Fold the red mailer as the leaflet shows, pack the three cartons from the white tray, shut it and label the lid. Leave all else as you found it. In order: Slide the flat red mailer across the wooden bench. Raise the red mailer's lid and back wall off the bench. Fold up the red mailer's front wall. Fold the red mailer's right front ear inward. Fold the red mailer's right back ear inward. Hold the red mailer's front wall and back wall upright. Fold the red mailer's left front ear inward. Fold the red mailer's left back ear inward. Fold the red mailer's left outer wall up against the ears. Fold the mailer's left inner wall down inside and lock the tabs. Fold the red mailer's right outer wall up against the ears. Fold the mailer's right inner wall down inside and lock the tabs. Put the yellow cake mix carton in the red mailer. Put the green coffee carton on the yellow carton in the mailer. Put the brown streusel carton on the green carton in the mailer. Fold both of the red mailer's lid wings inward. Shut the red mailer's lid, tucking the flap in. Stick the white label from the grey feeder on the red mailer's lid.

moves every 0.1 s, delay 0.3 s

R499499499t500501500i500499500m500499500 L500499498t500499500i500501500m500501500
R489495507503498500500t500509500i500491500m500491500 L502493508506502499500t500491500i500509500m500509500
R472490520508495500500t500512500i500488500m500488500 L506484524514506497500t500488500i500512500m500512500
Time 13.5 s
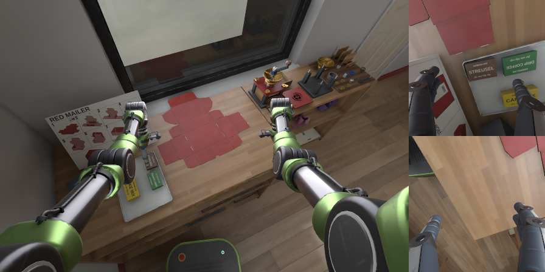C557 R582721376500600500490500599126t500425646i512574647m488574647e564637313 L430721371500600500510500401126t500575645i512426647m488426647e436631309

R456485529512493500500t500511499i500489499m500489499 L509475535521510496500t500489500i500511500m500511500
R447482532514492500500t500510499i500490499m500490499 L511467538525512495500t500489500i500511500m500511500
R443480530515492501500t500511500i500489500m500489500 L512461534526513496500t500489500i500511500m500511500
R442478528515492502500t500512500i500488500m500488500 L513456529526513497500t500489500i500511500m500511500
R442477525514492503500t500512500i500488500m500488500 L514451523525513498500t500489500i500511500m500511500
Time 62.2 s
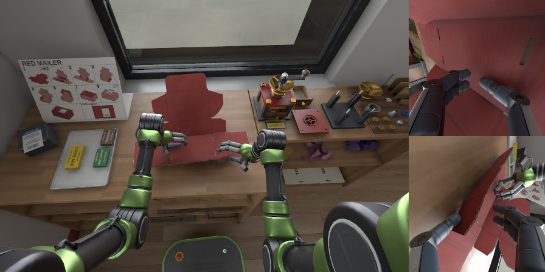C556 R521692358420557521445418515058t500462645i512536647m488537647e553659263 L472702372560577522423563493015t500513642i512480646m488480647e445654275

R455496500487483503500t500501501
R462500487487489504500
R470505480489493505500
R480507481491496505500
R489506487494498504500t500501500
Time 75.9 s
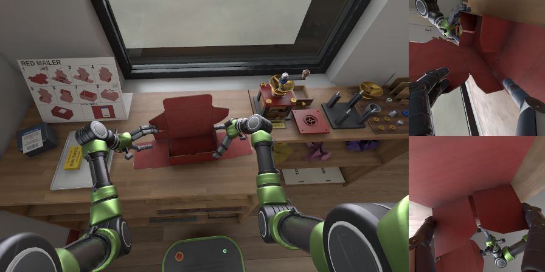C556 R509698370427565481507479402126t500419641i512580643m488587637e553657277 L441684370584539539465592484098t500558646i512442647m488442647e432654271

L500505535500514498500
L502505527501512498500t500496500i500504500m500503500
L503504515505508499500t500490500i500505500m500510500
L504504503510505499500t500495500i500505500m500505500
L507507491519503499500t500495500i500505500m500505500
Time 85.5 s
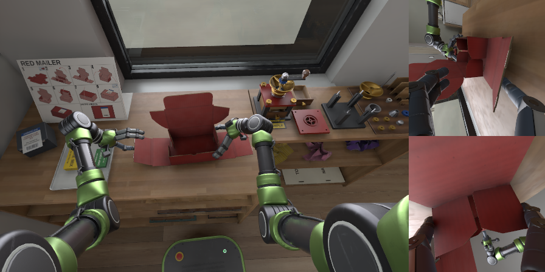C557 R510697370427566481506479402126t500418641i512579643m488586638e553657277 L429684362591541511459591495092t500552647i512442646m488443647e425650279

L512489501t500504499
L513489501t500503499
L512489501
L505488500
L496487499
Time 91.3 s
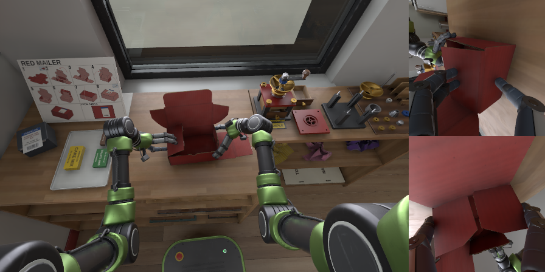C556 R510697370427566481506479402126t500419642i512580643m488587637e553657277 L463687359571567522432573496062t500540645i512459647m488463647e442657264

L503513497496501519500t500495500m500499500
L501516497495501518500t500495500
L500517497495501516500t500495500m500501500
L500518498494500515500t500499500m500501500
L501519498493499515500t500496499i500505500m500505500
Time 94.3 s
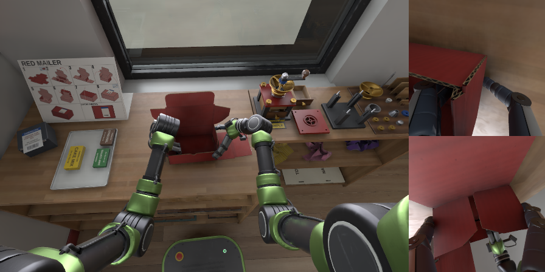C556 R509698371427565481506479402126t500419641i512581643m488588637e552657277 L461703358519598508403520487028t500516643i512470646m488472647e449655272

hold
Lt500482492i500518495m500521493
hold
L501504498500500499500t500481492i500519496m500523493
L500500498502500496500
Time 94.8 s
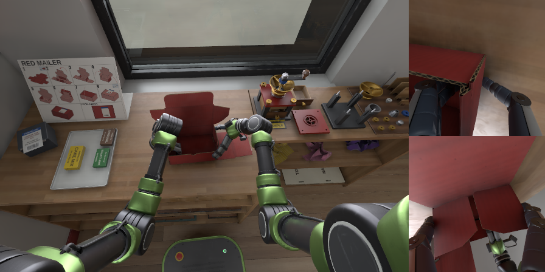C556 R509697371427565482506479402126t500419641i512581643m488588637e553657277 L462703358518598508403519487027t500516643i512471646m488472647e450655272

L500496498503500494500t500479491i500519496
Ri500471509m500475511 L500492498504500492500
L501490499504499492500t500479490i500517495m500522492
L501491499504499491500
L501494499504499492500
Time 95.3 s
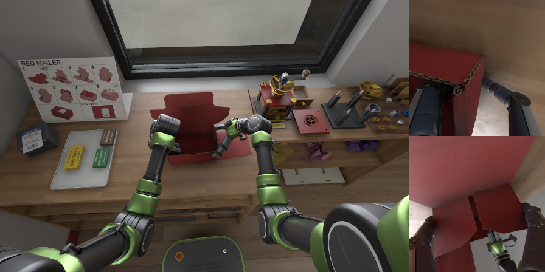C556 R510697370427565481506479402126t500419642i512581643m488588637e553657277 L461703357523597510404524487022t500515643i512475645m488475647e448655270

Lt500481492i500514495
hold
L501498500
hold
hold
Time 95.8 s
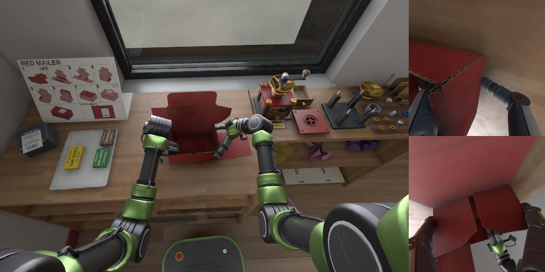C557 R510697370427565481507479402126t500419642i512581643m488588637e553657277 L461701357531594514406533487020t500514642i512477645m488477647e447656267

L501502500500501500500
L501505500499501503500
L502507500498501505500
L503508500497501505500
L503507500497501506500
L502506500497501506500
L502506500497500507500
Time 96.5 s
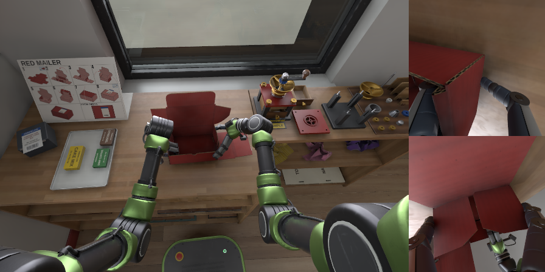C556 R510697370427565481507479402126t500419642i512581643m488588637e553657277 L461703357527596512405528488018t500513643i512478645m488478646e448656268

L502506500497500506500
L502506500498500505500
hold
Lt500482491i500512497m500517494
Rt500536510m500474512
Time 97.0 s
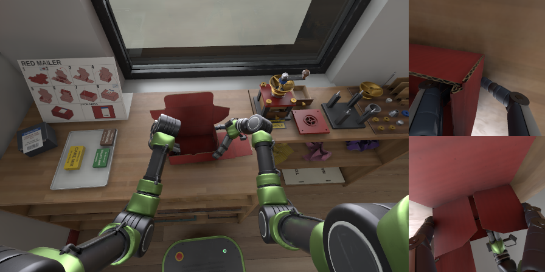C556 R510698371427565481506479402126t500419642i512581643m488588637e552657277 L461704358518598508403519487018t500513643i512478644m488479645e449655272

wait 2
L500502499501500497500
L500497499503500493500
L500494499504500491500
L500492499505500490500t500479490i500513496m500519493
L500491499505499489500
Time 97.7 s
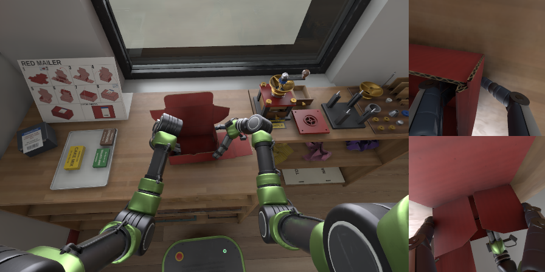C556 R510697371427565481506479402126t500419642i512581643m488589637e552657277 L461704358519598508403520487018t500513643i512478644m488479645e449655271

L500493498505499489500
L501495499
L501496499502500495500t500481492m500521492
L501497500
hold
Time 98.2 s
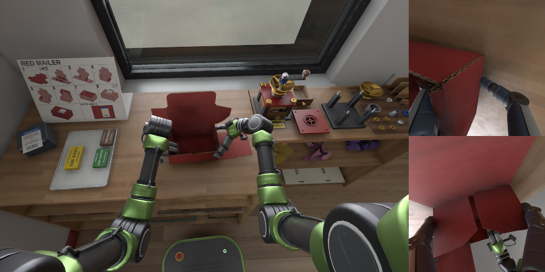C557 R510697370427565481507479402126t500419642i512581643m488589637e553657277 L461701357533593515407535488018t500513642i512478645m488478646e446657266

L500498500
hold
Rm500472512 Lt500479490i500513496m500520492
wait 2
L502500499498500504500
L503501500495501510500
L505502500493501515500
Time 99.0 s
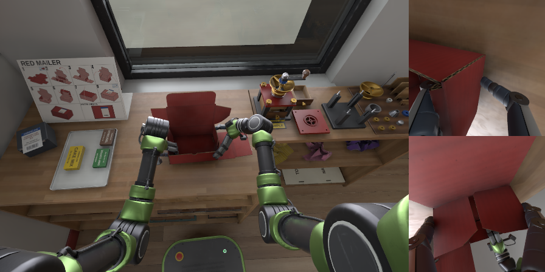C557 R510697370427565481507479402126t500419642i512581643m488589637e553657277 L461701357534593515407535488018t500514643i512479645m488479646e446656266

L505502501492501518500
L505502501493501519500
L505502501494502519500t500478489i500509497m500516494
L505501500496504519500
L504501499497506518500t500476487i500507498m500513495
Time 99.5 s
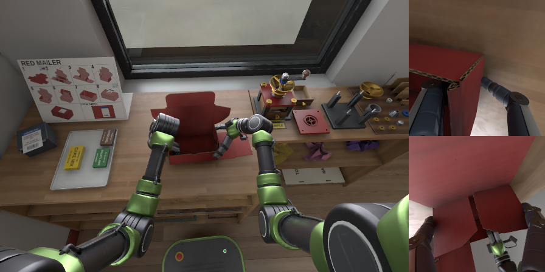C556 R510697370427565481507479402126t500419641i512581643m488588637e553657277 L462702357516599507402516487016t500514644i512481644m488482645e451654273

L503500499499505513500
hold
L501500499500500501500t500475486m500511497
L500500499500498496500
L499500499500497493500
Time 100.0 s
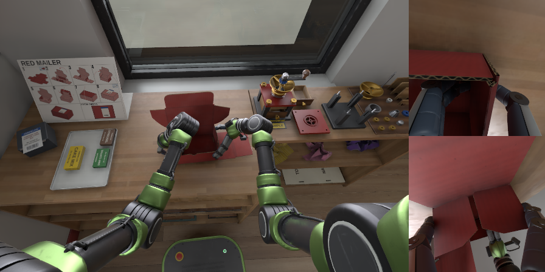C556 R510697370427565481506479402126t500419641i512581643m488588637e553657277 L462703357492600502401493492015t500515645i512482643m488484643e455652276

L499500499501497491500
L499500499501497491500
L499501499501497491500
L499501498502498491500
L499500498504499490500
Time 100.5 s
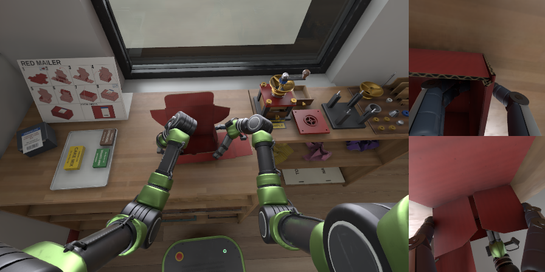C556 R510697370427565481506479402126t500419641i512581643m488588637e553657277 L462703357502600503401503488014t500514644i512482643m488483644e453653275

L498500498505500490500
L498500498504500490500
L499499499503500493500t500479489m500515495
hold
hold
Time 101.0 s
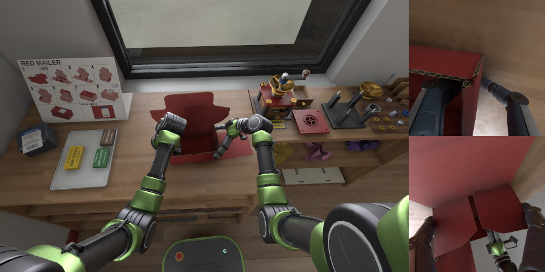C556 R510697370427565481507479402126t500419641i512581643m488588637e553657277 L461703357515599507402516487014t500512642i512481644m488481645e450655271

hold
R499501497t500526509i500478508m500479510 L500500499501499497500t500483492m500515495
Rt500508504i500493503m500493504 L500500499502499494500t500486494i500506499m500512496
R499500497t500499500i500501500m500501500 L499500499503499492500t500488495i500504499m500511496
R500499498t500499499i500502499m500502499 L499500499504499492500t500490496i500503500m500510497
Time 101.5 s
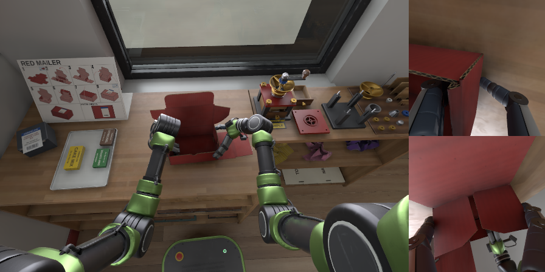C557 R510697370427565481507479402126t500418641i512581643m488588637e553657277 L461703357520597509403521488014t500511642i512480645m488481645e449655270

R506492500t500498498i500503498m500503498 L498500499504499492500t500491497i500502500m500509497
R513484502t500503502i500498501m500497502 L499500499504499492500i500502499m500509497
R520477503500501500500t500504502 L499500499503499494500t500491497i500505498m500512496
R523475502497503500500m500495503 L499500499
R525473496490510499500t500500499i500503498m500495504 Lt500493498m500512496
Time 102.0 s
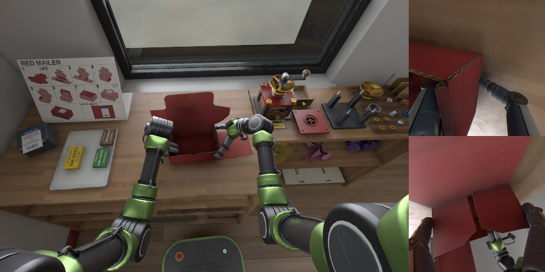C557 R512695370427565481506479402126t500415639i512584641m488592635e553657276 L461703357531594514406533488015t500510642i512478646m488479646e447656266

R526472490483517498500t500498499i500503498m500495504
R527470482479521498500t500497499i500502498
R526470477478522498500t500501501i500497502m500496503
R514475482480520498500t500501500i500495502m500497501
R500482490483518499500t500505503i500492504m500494503
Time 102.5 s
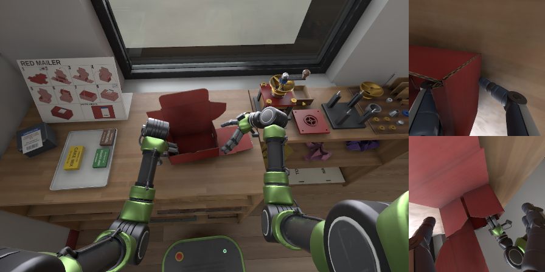C557 R522684368425564484490464407126t500416640i512584641m488585640e555657276 L461703357534593516407536488015t500510643i512478646m488479646e446657265

R489488497485515500500i500495503m500494503
R484490500487514500500t500506504
R483491502487514500500t500504502i500497502m500497502
R482491502487515500500t500505502i500495502m500493502
R481491501487515500500t500504501i500495501m500497502
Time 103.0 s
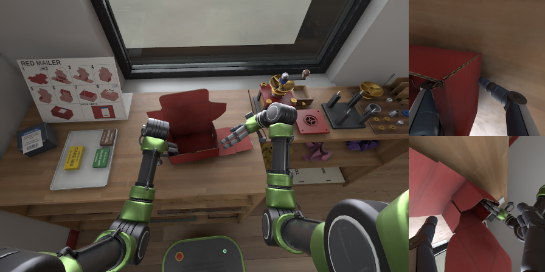C557 R523676364421561488466442426126t500421643i512577645m488578644e555657275 L461703357534593516407536488015t500510643i512478646m488479646e446657266

R480491501487515500500t500507501i500492501m500493502
R479492502487514500500m500493501
R479493502487514500500t500505500i500495500m500490500
R478494502487514500500t500505500i500496500m500496500
R477495502488514499500t500505500i500496500m500496500
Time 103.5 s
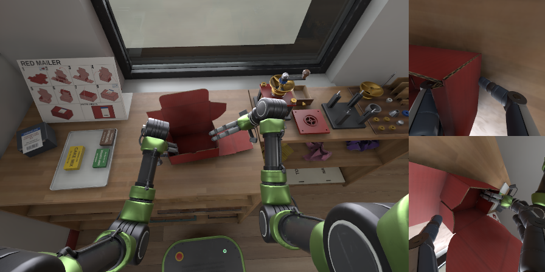C557 R515672365420559495451430448122t500430646i512568647m488570647e552656278 L461703357534593516407536488015t500510643i512478646m488479646e446657266

R476495503489513500500t500505500i500496500m500496500
R474496504491511500500t500508500i500492500m500491500 Lt500494498m500511496
R472496505492509500500t500504500i500496500m500496500
R470496506493508500500t500507500i500493500m500496500
R469497506492508500500i500496500m500496500
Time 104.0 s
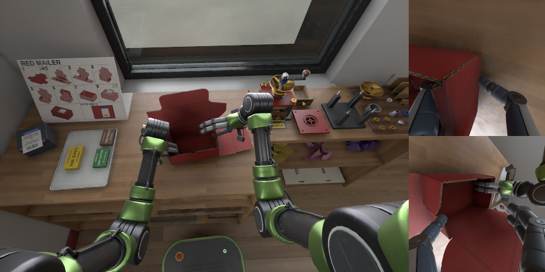C557 R505670367419559501443422472105t500438646i512561647m488560647e549655282 L461703357534593516407536488015t500510643i512478646m488479646e446657266

R468496506492509500500t500508500i500492500m500492500
R467497506492509500500t500504500i500496500m500496500
R467496506493509500500t500508500i500493500m500493500
R468497506493509500500t500504500
R470497504493508500500t500508500i500492500m500492500
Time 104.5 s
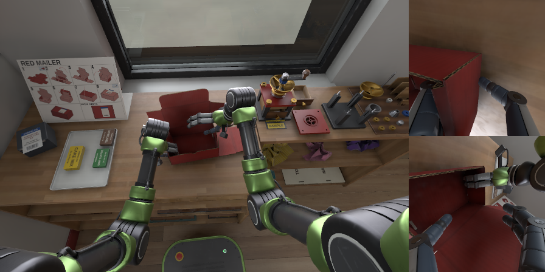C557 R491669370420560504440420490088t500447646i512552647m488552647e545653287 L461703357534593516407536488015t500510643i512478646m488479646e446657265

R472499503494507500500t500504500i500495500m500495500
R474500502495505500500t500508500i500492500m500492500
R476503501t500505500i500495500m500495500
R478506500t500508500i500492500m500492500
R479509499500501500500t500505500i500495500m500495500
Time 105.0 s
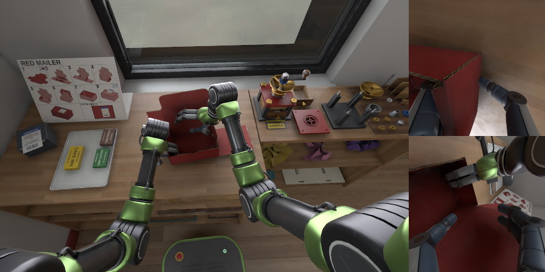C557 R478668373421560508440420505070t500456646i512543647m488544647e539650292 L461703357534593516407536488015t500510643i512478646m488479646e446657265

R480510499t500505500i500492500m500492500
R481510499t500505500i500495500m500495500
R482510498t500505500i500492500m500492500
R484509498t500505500m500495500
R486507497t500509500i500494500m500491500
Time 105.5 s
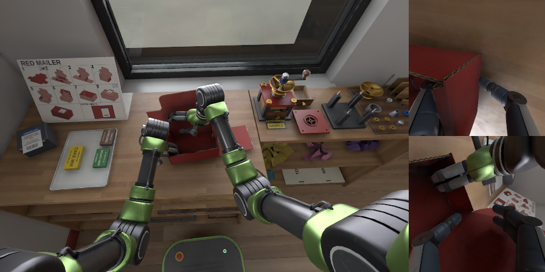C557 R468673373421560508440420506051t500466646i512533647m488533647e535649293 L461703357534593516407536488015t500510643i512478646m488479646e446657265

R487505497t500506500i500494500m500494500
R488504496t500508500i500494500m500494500
R488505496t500506500i500494500m500494500
R490506497t500506500i500494500m500494500
R490508497t500505500i500494500m500494500 Lt500495499
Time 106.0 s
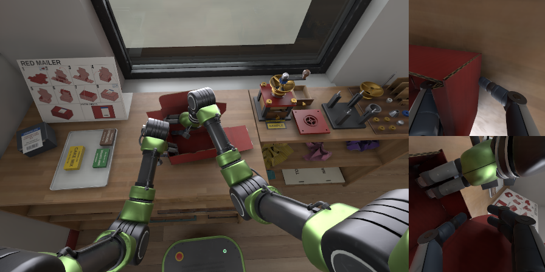C557 R462676372421561508440420506033t500474646i512525647m488525647e533648293 L461703357534593516407536488015t500510643i512478646m488479646e446657265

R492509498t500503499i500497499m500498499
R495511498t500508497i500494498m500495498
R498511499t500501500i500499500m500499500
R500510499
R501508499t500496502i500501501
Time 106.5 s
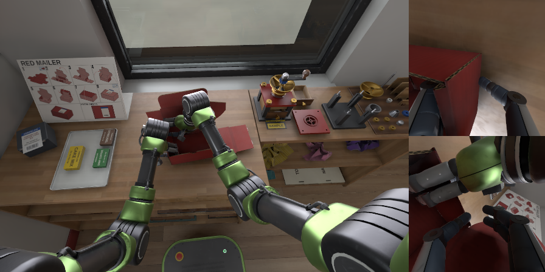C557 R458680372421560508440420506018t500483645i512517646m488518646e532648293 L461703357534593516407536488015t500510643i512478646m488479646e447657265

R502509499t500493502 Lt500493498i500507499m500512496
R502510500500500500500t500491503
R501510500t500488504
R501510500t500484506
R502510500t500481506
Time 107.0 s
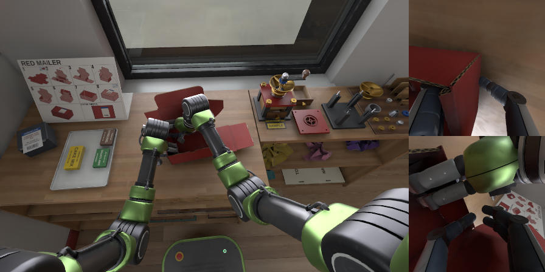C556 R458682372420560508440420506009t500491642i512517647m488517647e532648293 L461703357534593516407536488014t500510644i512479646m488481646e446657266

R502510499t500478507
R502508499t500482505 Lt500492497i500506498
Rt500496501
Rt500502500
Rt500505499
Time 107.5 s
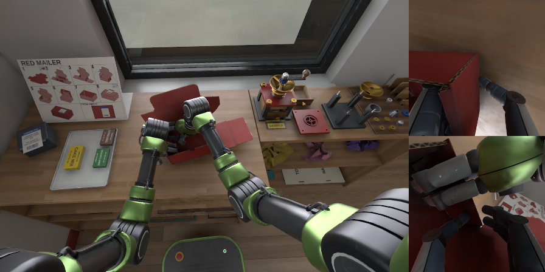C557 R458686372421560508440420506027t500473648i512517647m488517647e532649292 L461703357534593515407536488011t500509643i512480646m488483646e447657265

Rt500506499
R500499499t500506498
Rt500506498
R500498498t500505498
Rt500504499
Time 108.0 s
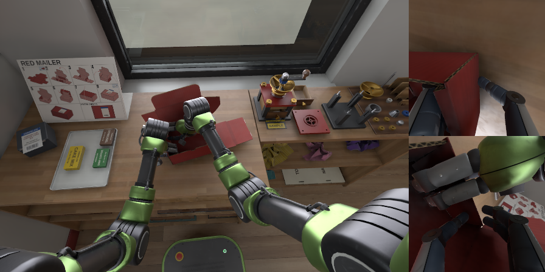C557 R458686372421560508440420506022t500478647i512517647m488517647e532649292 L461703357534593516407536488010t500509643i512480646m488483646e446657265

R501498498t500503499
Rt500503499
hold
hold
R501493499t500501500
